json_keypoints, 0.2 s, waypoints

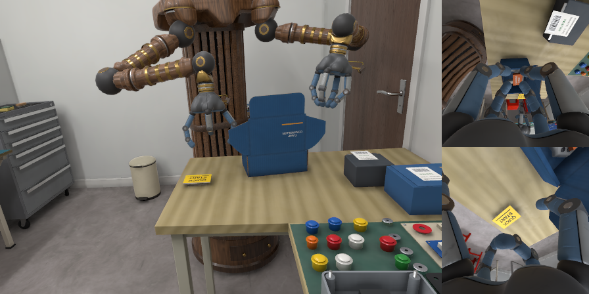R 572 -325 145, 17 -6 -98, 92 -36 18, 104, tips 0 -149 154, 70 0 179, 0 -26 113, -70 0 179. L 677 119 240, 0 -26 -97, 91 41 -11, 34, tips 0 27 179, 27 0 179, 0 -26 178, -26 0 179. Base. Camera 1510 -674 440, -88 36 -31, 40 91 -8
{"right": {"points": [551.8, -317.3, 262.6, 515.6, -302.5, 133.5, 628.7, -347.1, 155.8], "thumb": [0.0, -149.3, 154.1], "index": [69.8, -0.2, 179.1], "middle": [0.3, -26.1, 113.3], "ring": [-69.5, 0.1, 179.2]}, "left": {"points": [677.3, 149.8, 356.1, 701.8, 130.0, 237.2, 652.8, 108.1, 243.0], "thumb": [0.0, 27.1, 178.9], "index": [26.5, 0.0, 178.6], "middle": [0.0, -26.5, 178.5], "ring": [-26.1, 0.2, 178.5]}, "base": [0.0, 0.0, 0.000]}

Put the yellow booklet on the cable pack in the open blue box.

{"right": {"points": [546.9, -363.6, 264.8, 509.5, -348.3, 136.0, 622.3, -395.0, 157.3], "thumb": [0.0, -149.8, 153.4], "index": [69.9, -0.2, 179.0], "middle": [0.4, -26.1, 113.1], "ring": [-69.6, 0.1, 179.1]}, "left": {"points": [677.3, 149.4, 356.5, 701.8, 129.8, 237.5, 652.9, 107.9, 243.3], "thumb": [0.0, 27.5, 178.7], "index": [26.6, 0.0, 178.6], "middle": [0.1, -26.6, 178.4], "ring": [-26.5, 0.2, 178.7]}, "base": [0.2, 0.0, 0.000]}
